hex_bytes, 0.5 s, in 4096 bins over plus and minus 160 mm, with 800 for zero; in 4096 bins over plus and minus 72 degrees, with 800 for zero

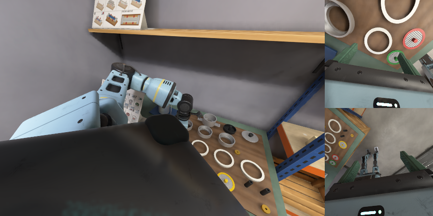R 458 115 -151, 1 100 0, 44 -1 -90, 110. L 107 502 410, 0 100 -1, -15 -1 -99, 110. Base. Head 64 38. Camera 598, 0 62 79, 100 0 0

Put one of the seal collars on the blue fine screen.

8008008008008008000007FF7FA8D8800800800009800800800800800
